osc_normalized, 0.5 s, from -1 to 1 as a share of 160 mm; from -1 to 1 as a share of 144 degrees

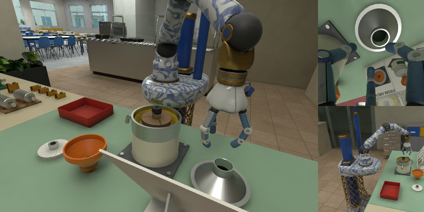R 493 357 147, 1 1 -100, 86 50 1, 62, tips 0 -39 146, 34 20 147, -34 19 146. Base. Camera 893 372 400, -82 -39 -42, -45 89 4

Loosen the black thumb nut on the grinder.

[-0.059, -0.507, 0.300, 0.003, 0.000, -0.411, 0.12, 0.000, 0.000, 0.000, 0.000, 0.000, 0.000, 0.000, 0.000, 0.000, 0.000, 0.000, 0.000]
